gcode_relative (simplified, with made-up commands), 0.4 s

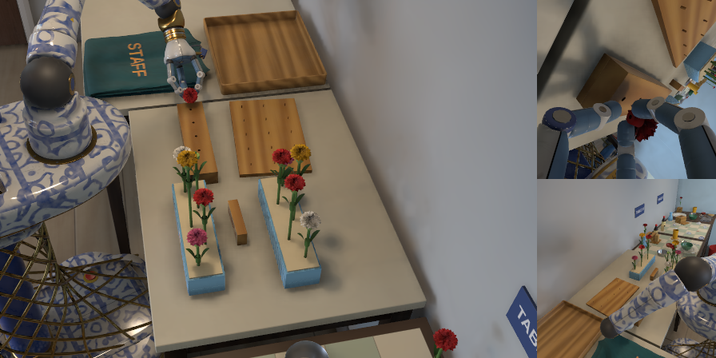R 444 109 72, -17 -76 -63, -13 -62 78, 13, tips 0 -14 145, 14 7 145, -12 6 145. Base. Camera -184 -1195 1225, 40 57 -72, 84 -54 4

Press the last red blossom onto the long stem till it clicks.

G91 G1 X0.2 Y0.3 Z-8.5 A0.0 B0.0 C0.0 S9.7
